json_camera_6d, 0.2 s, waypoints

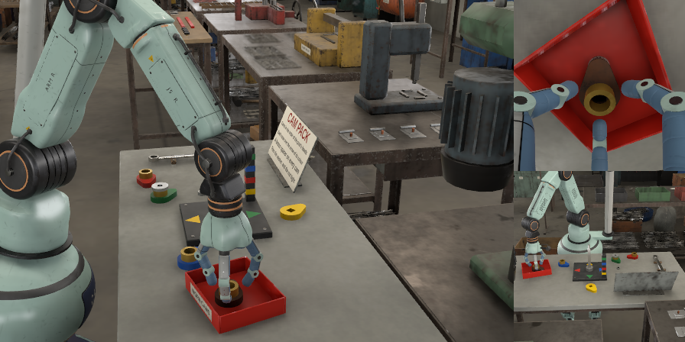R -52 207 1082, 1 93 38, 84 20 -51, 55, tips 0 -35 146, 31 18 146, -30 18 146. Base. Camera 640, 0 -92 -38
{"arm": {"position": [-0.052, 0.207, 1.082], "rotation": [0.546, -0.323, 0.773, 0.838, 0.196, -0.509], "gripper": 0.055, "thumb": [0.000, -0.035, 0.146], "index": [0.031, 0.018, 0.146], "middle": [-0.030, 0.018, 0.146]}, "base": [0.000, 0.000, 0.000]}

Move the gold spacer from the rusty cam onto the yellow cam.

{"arm": {"position": [-0.052, 0.206, 1.083], "rotation": [0.546, -0.319, 0.774, 0.837, 0.200, -0.509], "gripper": 0.055, "thumb": [0.000, -0.035, 0.146], "index": [0.031, 0.018, 0.146], "middle": [-0.030, 0.018, 0.146]}, "base": [0.000, 0.000, 0.000]}
